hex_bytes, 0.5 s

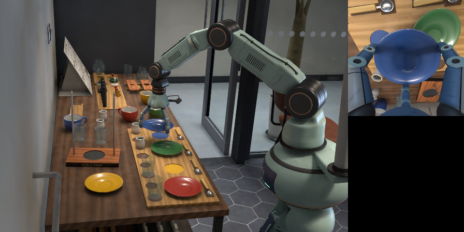R -34 733 1725, 0 100 -1, -41 -1 -91, 130, tips 0 -71 148, 66 38 146, -62 36 148. Base. Camera 834, 2 37 93, 100 -5 0

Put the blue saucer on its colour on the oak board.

6E0439A9B7F38117D82F7800800800800800800800800800800800800
